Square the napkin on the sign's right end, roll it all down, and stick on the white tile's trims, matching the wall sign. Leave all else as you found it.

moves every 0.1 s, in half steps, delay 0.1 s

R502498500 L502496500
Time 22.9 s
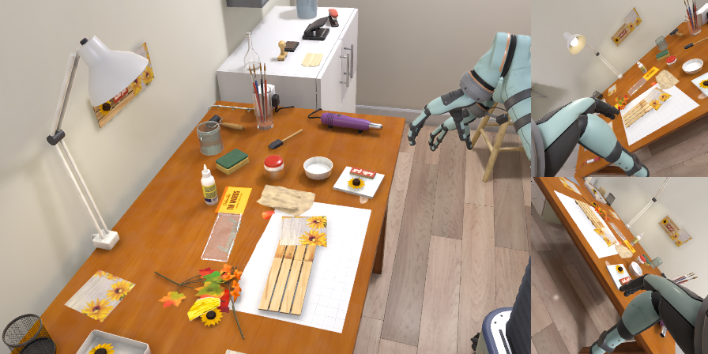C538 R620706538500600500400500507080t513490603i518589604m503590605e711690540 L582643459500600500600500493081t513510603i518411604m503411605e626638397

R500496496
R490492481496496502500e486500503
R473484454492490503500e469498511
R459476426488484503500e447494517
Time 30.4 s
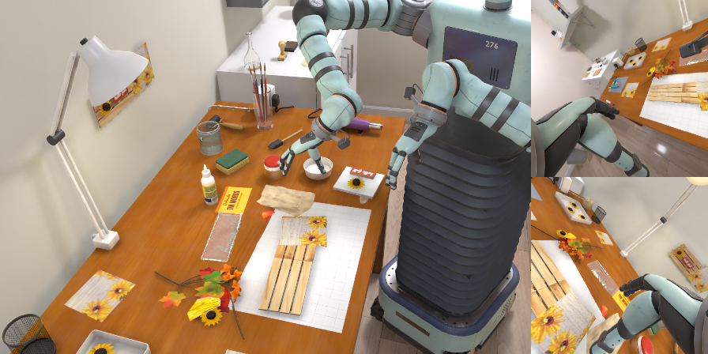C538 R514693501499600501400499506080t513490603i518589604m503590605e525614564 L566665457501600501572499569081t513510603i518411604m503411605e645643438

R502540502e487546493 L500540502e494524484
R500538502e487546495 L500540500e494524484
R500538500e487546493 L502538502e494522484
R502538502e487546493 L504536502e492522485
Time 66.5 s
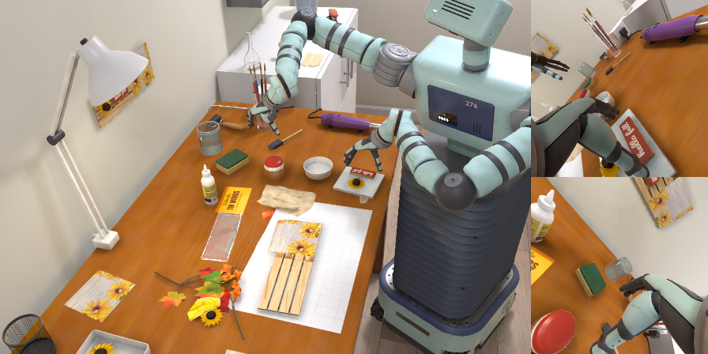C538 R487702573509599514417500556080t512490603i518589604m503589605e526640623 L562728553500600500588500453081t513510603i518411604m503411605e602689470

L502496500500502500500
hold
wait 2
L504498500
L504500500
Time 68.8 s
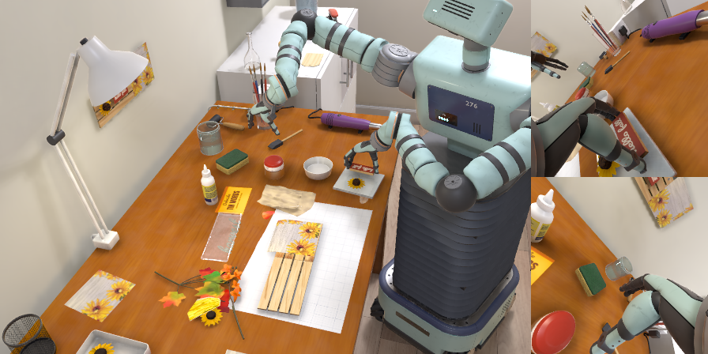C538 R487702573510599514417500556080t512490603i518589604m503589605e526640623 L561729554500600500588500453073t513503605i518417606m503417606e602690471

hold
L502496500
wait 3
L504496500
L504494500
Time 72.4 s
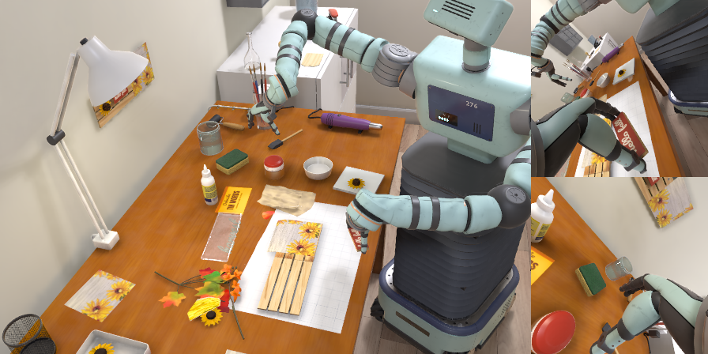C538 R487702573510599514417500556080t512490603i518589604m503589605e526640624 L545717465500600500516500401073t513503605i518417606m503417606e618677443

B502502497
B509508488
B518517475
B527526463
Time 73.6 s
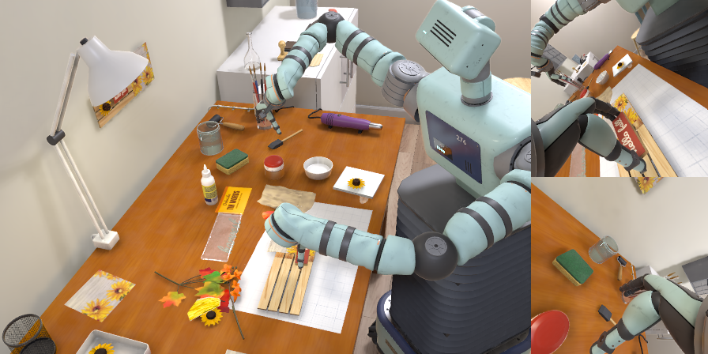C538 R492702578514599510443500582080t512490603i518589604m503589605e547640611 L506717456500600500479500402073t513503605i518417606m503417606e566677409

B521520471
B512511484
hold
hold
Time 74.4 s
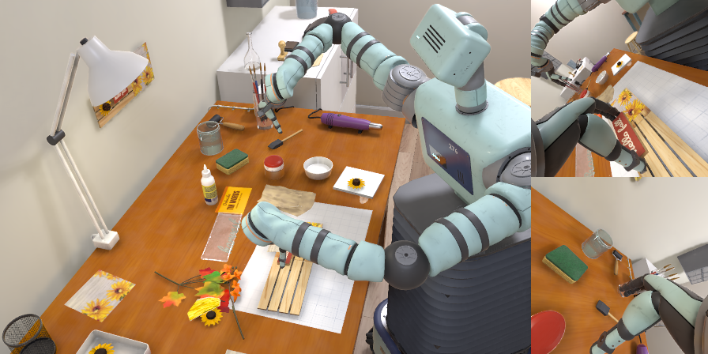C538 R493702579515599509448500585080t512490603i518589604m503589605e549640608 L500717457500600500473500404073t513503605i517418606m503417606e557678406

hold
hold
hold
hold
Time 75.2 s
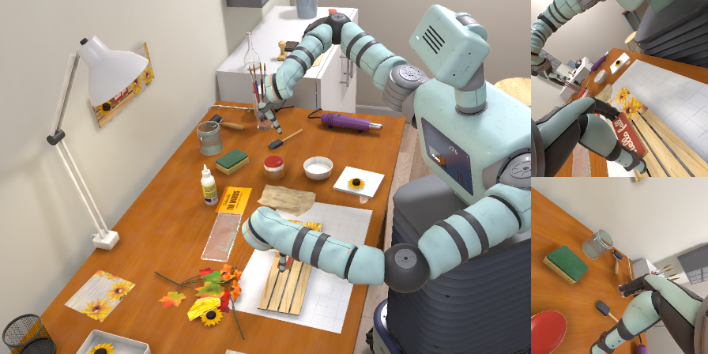C538 R493702579515599509448500585080t512490603i518589604m503589605e549640608 L500722457500600500473500404073t513503605i517418606m503417606e558680406

L506552497
L506544497
L504532500
L504520500t500495501i500505501m500501500
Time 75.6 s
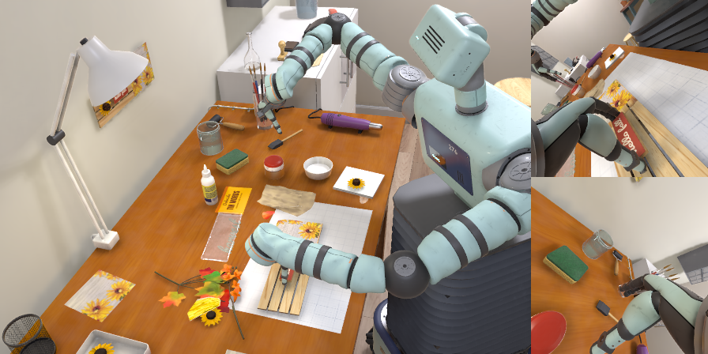C538 R493702579515599509448500585080t512490603i518589604m503589605e549640608 L501733457500600500473500404073t513503605i517418606m503417606e559686408

L504508500500498500500t500498500i500502500
Lt500501500i500499500m500499500
Lt500501500i500498500m500498500
Lt500501500i500498500m500497500
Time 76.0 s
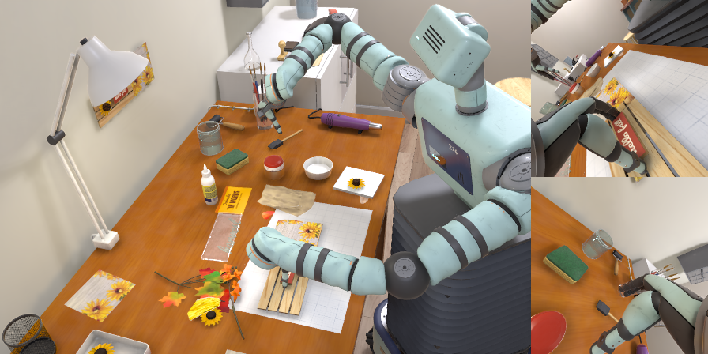C538 R493701579515599509448500585080t512490603i518589604m503589605e549640608 L501734457501600500474501403076t513505605i517416606m503417606e559687408

Lt500502500i500498500m500497500
Lt500502499i500497499m500495500
Lm500495500
hold
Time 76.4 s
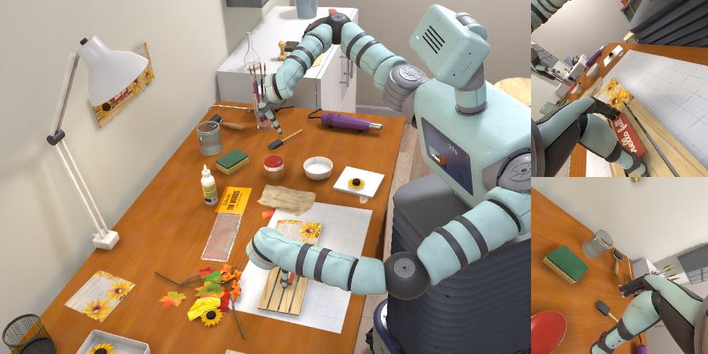C538 R493702579515599509448500585080t512490603i518589604m503589605e549640608 L501734457501600500474501403080t513506604i517414605m503412606e559687408

Lt500501500m500497500
hold
hold
hold
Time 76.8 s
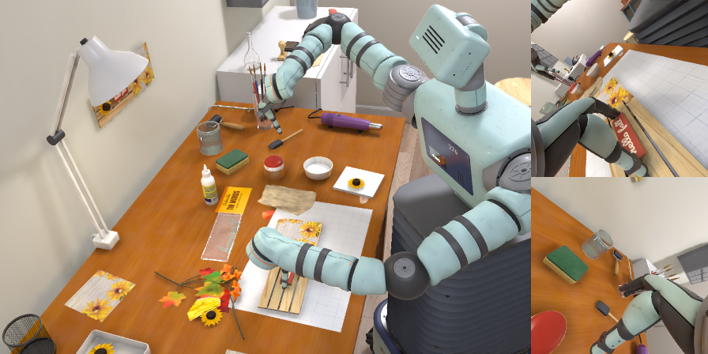C538 R493702579515599509448500585080t512490603i518589604m503589605e549640608 L501734457501600500474500403081t513507604i517415606m503410606e559687408

hold
Lm500501500
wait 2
Lt500501500i500496499
Lt500502500
Lt500502499
L502496498t500502499
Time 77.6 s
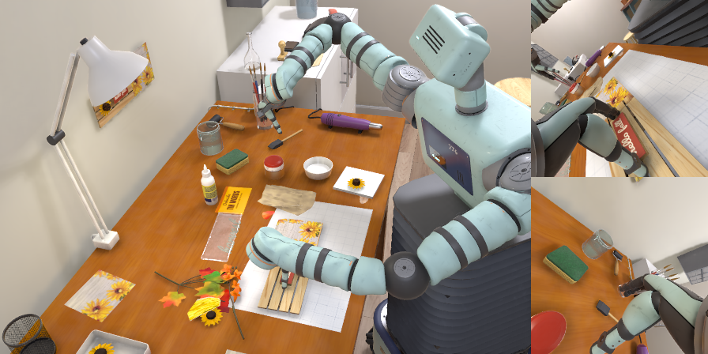C538 R493702579515599509448500585080t512490603i518589604m503589605e549640608 L501734457501600500474500403081t513508604i517412605m503411606e559687408

L502490498
L504484500
L504482500t500501500
L504484498i500499500
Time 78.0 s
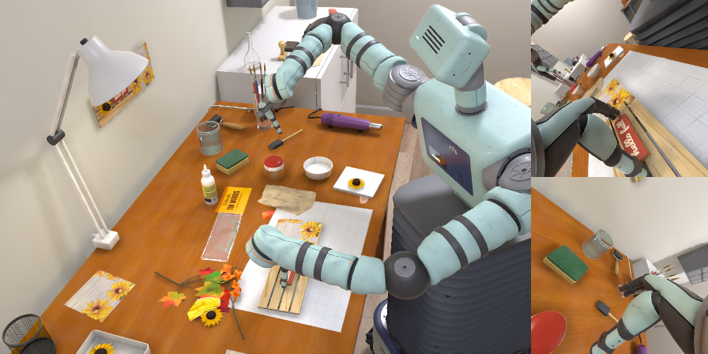C538 R493702579515599509448500585080t512490603i518589604m503589605e549640608 L501732457501600500474500404081t513510603i517412605m503411606e559686407

L502488498
L502494500
hold
hold
L501496490
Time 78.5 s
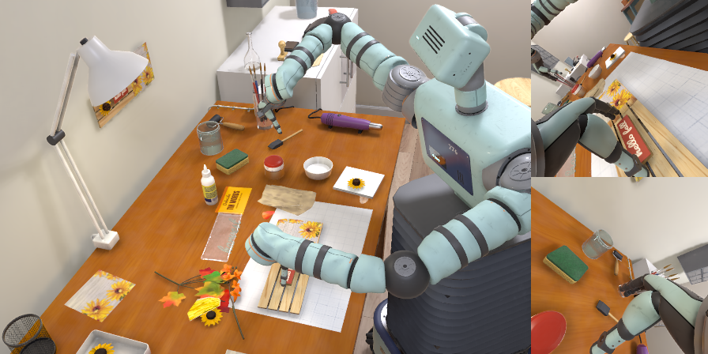C538 R493702579515599509448500585080t512490603i518589604m503589605e549640608 L501731457501600500474500403081t513511603i517411604m503411606e559685407

L498494478
L494494462
L491494451
L491498449
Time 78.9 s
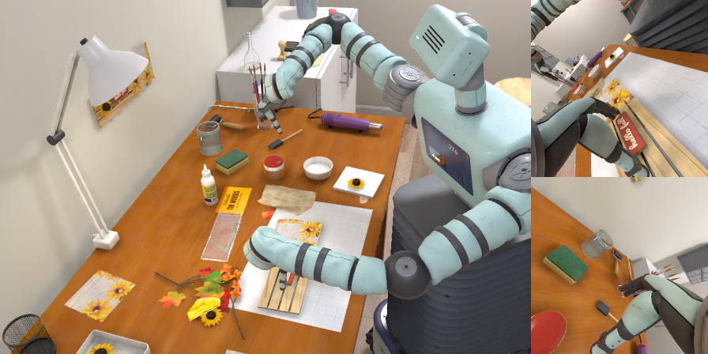C538 R493702579515599509448500585080t512490603i518589604m503589605e549640608 L499730451501600500474501403081t513511603i517411604m503411606e559684406

L494502458
L498506476
L501508492
L504506500
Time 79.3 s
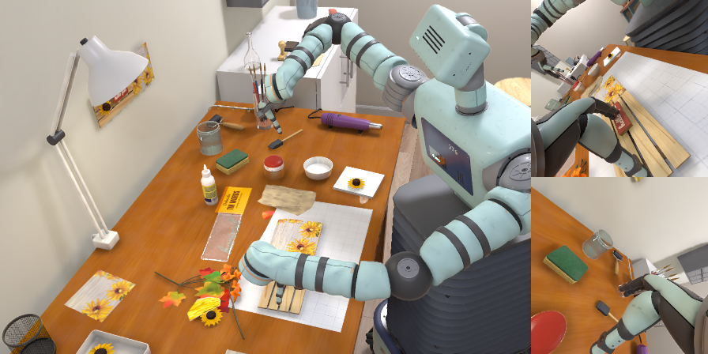C538 R493702579515599509448500585080t512490603i518589604m503589605e549640609 L498732443501600501474501403081t513511603i517411604m503411606e559684405

L504504500
Lm500499500
hold
hold
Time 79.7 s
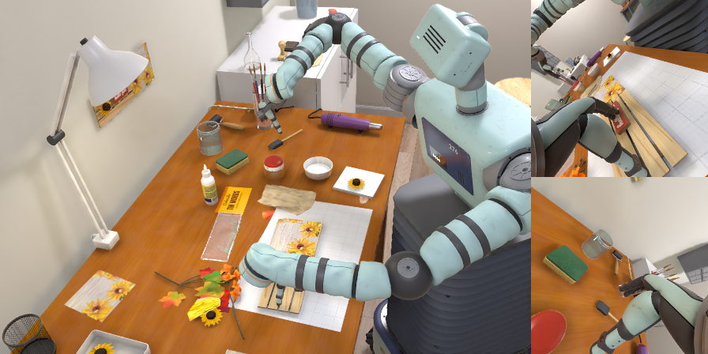C538 R493701579515599509448500585080t512490603i518589604m503589605e549640608 L498732444500600501474501403081t513511603i517411604m503410605e559684406

L504490500
L506476503
L518460524
L533454549t500497501i500505501m500503500
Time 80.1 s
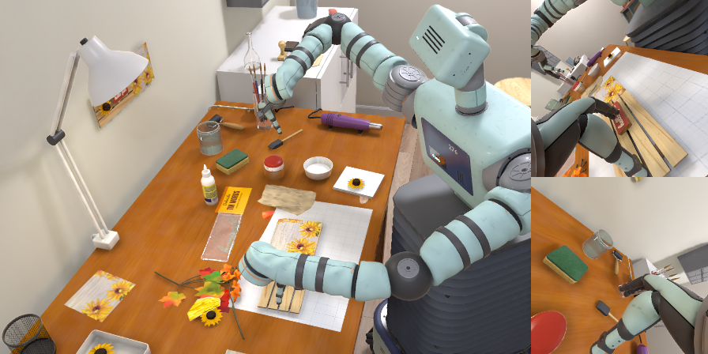C538 R493702579515599509448500585080t512490603i518589604m503589605e549640608 L498729445501600500474501403081t513511603i517411604m503410605e560683404

L545458568t500495501i500508501m500506500e505490485
L554464581
L557472587t500495501i500504500m500505500
L557478591t500495500m500505500
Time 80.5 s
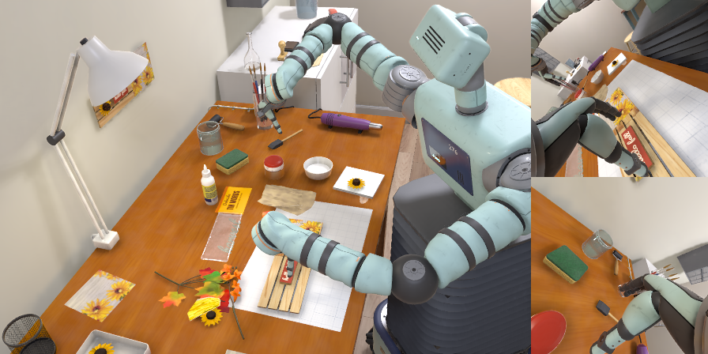C538 R493701579515599509448500585080t512490603i518589604m503589605e549640609 L508721460500600500474500403076t513506604i517419605m503415605e560682401

L557484591t500498500m501500500
L557488591502498500500t500499500i500501500m500499500
L557490591t500499500m500502500
L557492591m500502500
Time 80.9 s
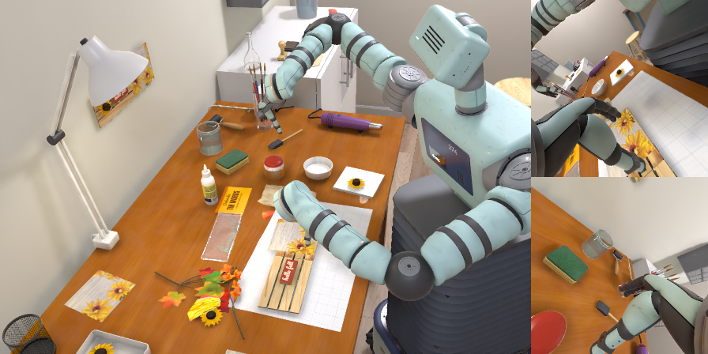C538 R493702579515599509448500585080t512490603i518589604m503589605e549640608 L519718481500600500475500403072t513503605i517420605m504417605e558683406

L557496591m500501500
L557498589m500502500
L557502589
L557504589
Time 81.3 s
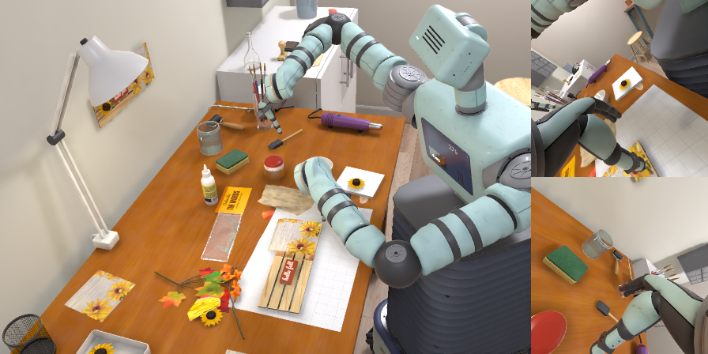C538 R493702579515599509448500585080t512490603i518589604m503589605e549640608 L531718501500600500475500403069t513501605i517421605m504419605e555683416

L557508589500498500500
L557510587
L557514587
L555518587
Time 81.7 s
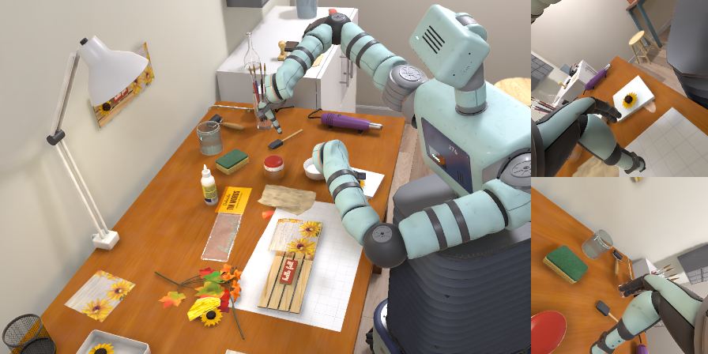C538 R493702579515599509448500585080t512490603i518589604m503589605e549640608 L543721521500600499476499403068t513501605i517421605m504420605e553684431

L552518579
L545518570e506504562
L533514551e500488544
L521508530e496478524
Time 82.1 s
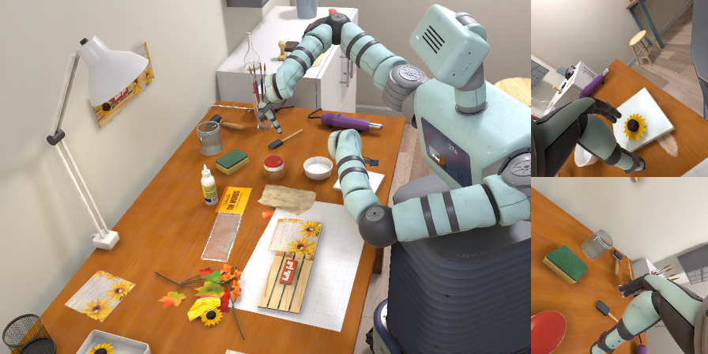C538 R493701579515599509448500585080t512490603i518589604m503589605e549640608 L553725538500600499476499403068t513501605i517421605m504420605e553684445

L509502511e497486510
hold
hold
hold
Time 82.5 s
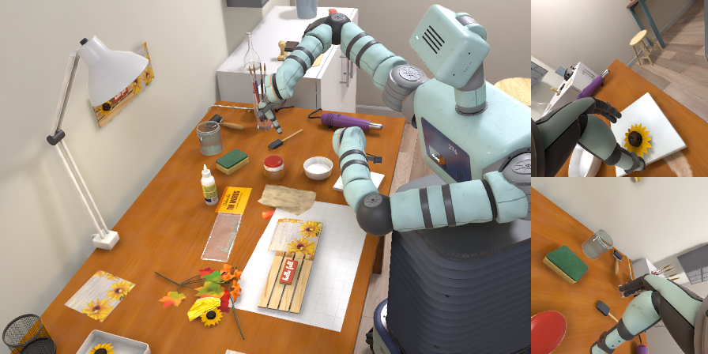C538 R493702579515599509448500585080t512490603i518589604m503589605e549640608 L555726541500600500476500403068t513501605i517421605m504420605e552682446

hold
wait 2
L502506498
L502514496e500498498
L504522496e498490498
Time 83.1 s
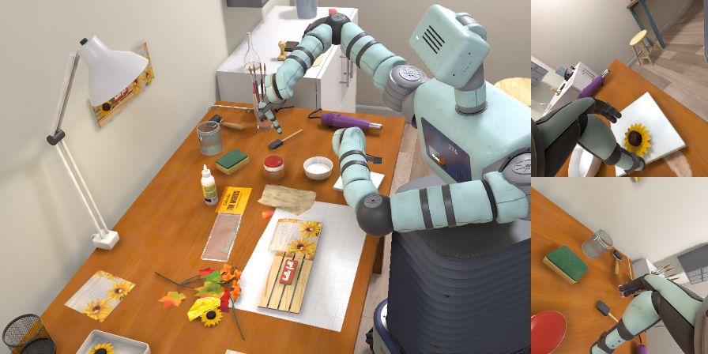C538 R493702579515599509448500585080t512490603i518589604m503589605e549640608 L554728540500600500476500403068t513501605i517421605m504420605e552682446

L502524498e498490500
L502522500e498494502
L502516500e500496502
L502508498e500498502
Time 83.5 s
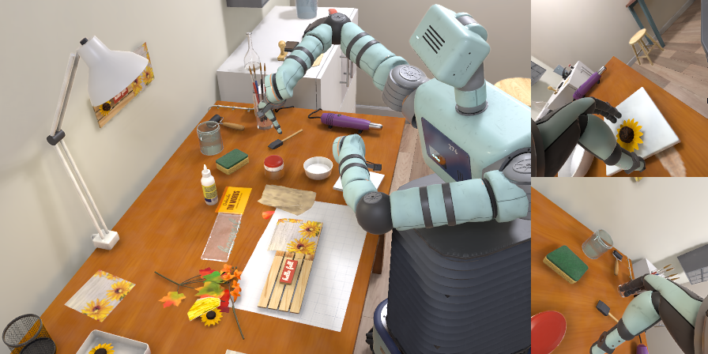C538 R493702579515599509448500585080t512490603i518589604m503589605e549640608 L554733540500600500476500403068t513501605i517421605m504420605e552680446

hold
hold
Lt500498500i500503500m500503500
Lt500492500i500509500m500508500
Lt500491500i500506500
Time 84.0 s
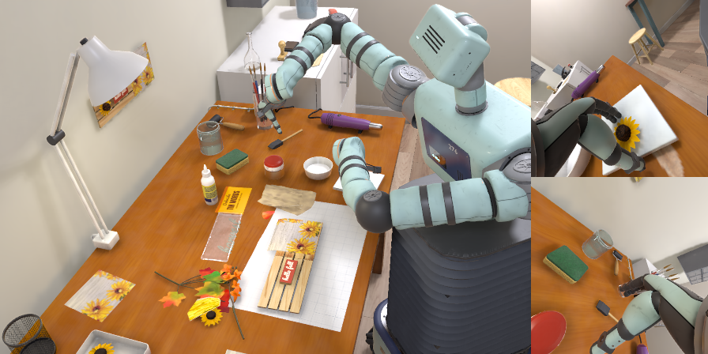C538 R493702579515599509448500585080t512490603i518589604m503589605e549640608 L554734540500600500476500403065t513500605i517422605m504422605e552680446

Lt500496500i500502500m500501500
Lt500497500i500502500m500499500
Lt500495500i500505500m500502500
hold
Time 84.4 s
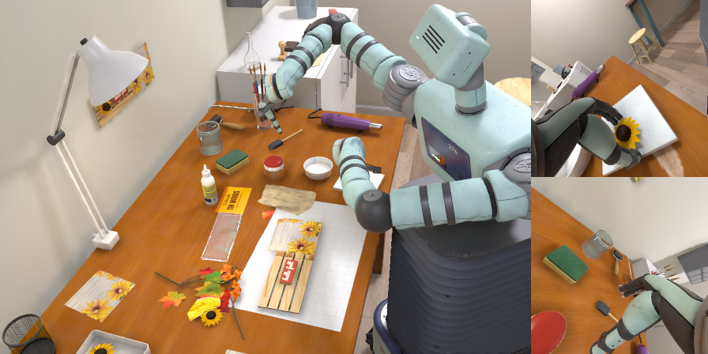C538 R493702579515599509448500585080t512490603i518589604m503589605e549640608 L554734540500600500476500403054t513493605i517427605m504426605e552680446

Li500505500
L502494498t500496500i500506500m500502500
L502484498m500502500
L504474500t500495500e494474501
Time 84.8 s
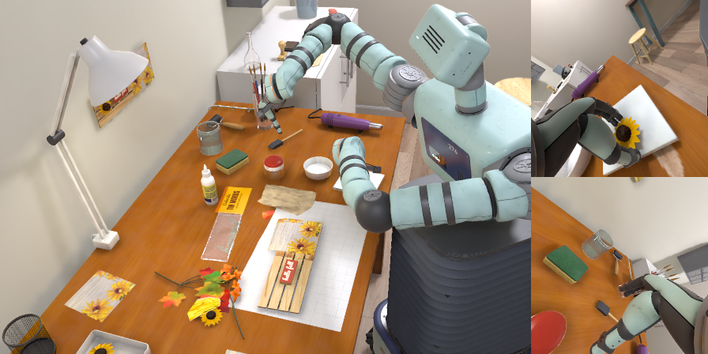C538 R493702579515599509448500585080t512490603i518589604m503589605e549640608 L554733540500600500476500403050t513492605i517428605m504430605e552679446

L504470500i500505500m500502500e494466503
L502472500e496470500
L504482500i500505500e498484500
hold
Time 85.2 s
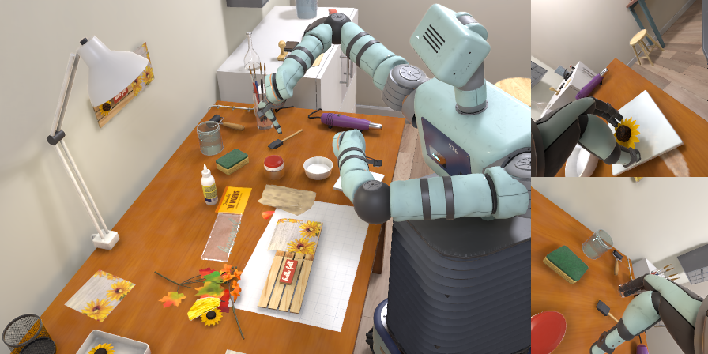C538 R493702579515599509448500585080t512490603i518589604m503589605e549640608 L555728540500600500476500403049t513491605i518429605m504431605e550672446

hold
hold
L495492488500496500500t501494500i500505500m500501500
L488488475500492500500
L475480452500486500500
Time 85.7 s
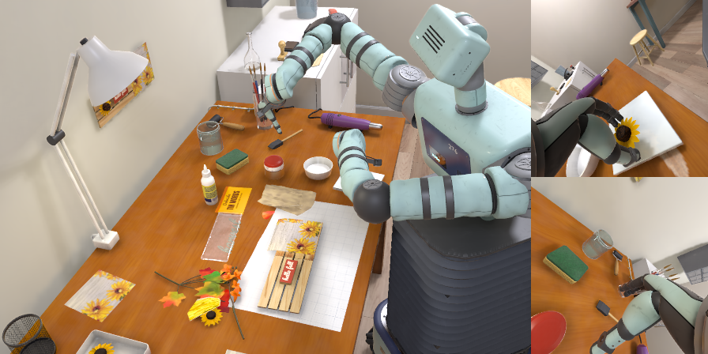C538 R493702579515599509448500585080t512490603i518589604m503589605e549640608 L553727539500600500478500403047t513491605i518430605m504432605e550671444

L465474433500478500500
L456472420500474500500
L451474412500472500500
L451476408500472500500
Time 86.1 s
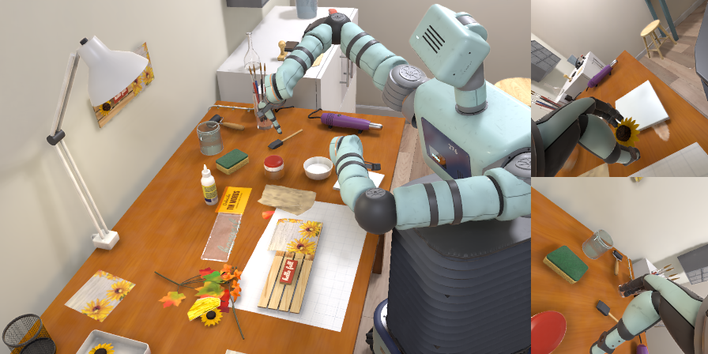C538 R493702579515599509448500585080t512490603i518589604m503589605e549640608 L545722523500600500494500400046t513490605i518430605m504432605e550666426

L449478409498472500500t501495499i500505499m500501499
L449482409498470500500
L449488409500470500500
L449492409500472500500t501496500
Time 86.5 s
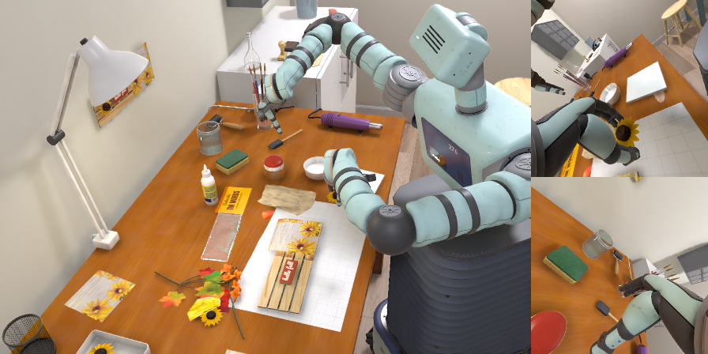C538 R493702579515599509448500585080t512490603i518589604m503589605e549640608 L533719503500600500517500401044t513489604i518432605m504433605e554662408

L449494409498472500500t501497500i499503500
L449496407498470500500t500498500m500500501
L449500407500472500500t500499500i500502501
L449502409500472500500e530496455
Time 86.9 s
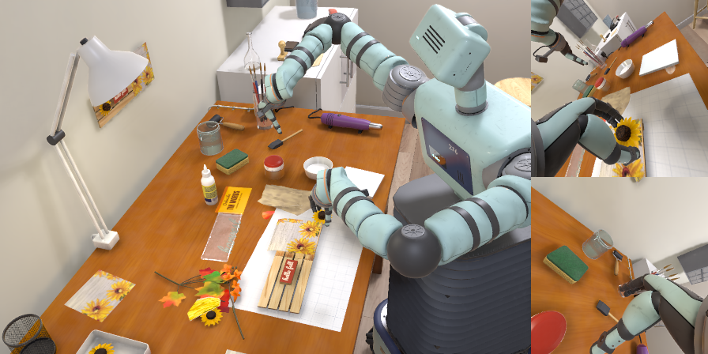C538 R493702579515599509448500585080t512490603i518589604m503589605e549640608 L522718483500600500538500408045t513489604i517432605m504433605e562661394

L449506409498470500500i500502500
L447510409498470500500t500499500m500499500
L449514409500472502500
L449516409500472502500i500501500
